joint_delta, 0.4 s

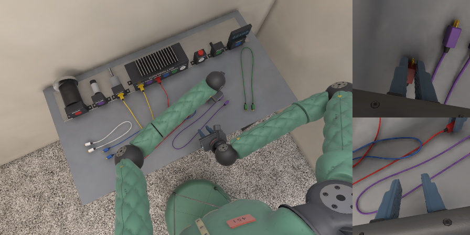R joints 42 54 -98 141 -9 -87 -84, 459 -170 107, 71 -1 -71, -2 -100 -1, 31. L joints 47 -2 -78 81 -135 93 3, 614 -298 25, 0 -1 -100, -96 -28 0, 12. Torso joints 863. Base. Camera 317 57 1141, 24 -13 -96, -45 -89 1

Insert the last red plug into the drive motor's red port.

R497458538458507581566500 L485550556551547527565488 B500500500
